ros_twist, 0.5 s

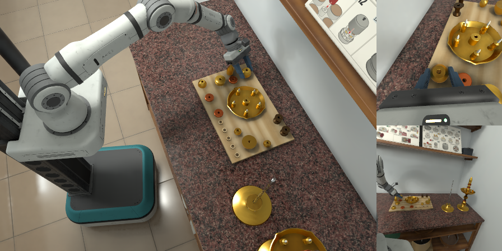R 748 239 34, 42 -51 -75, -76 -65 1, 46. Base. Camera 456 -515 1060, 2 45 -89, 100 -8 -2

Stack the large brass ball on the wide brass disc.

twist: {linear: {x: 0.000, y: -0.003, z: 0.042}, angular: {x: 0.00, y: 0.00, z: 0.00}}
gripper: {position: 0.034}
cmd_vel: {linear: {x: 0.000, y: 0.000}, angular: {z: 0.000}}
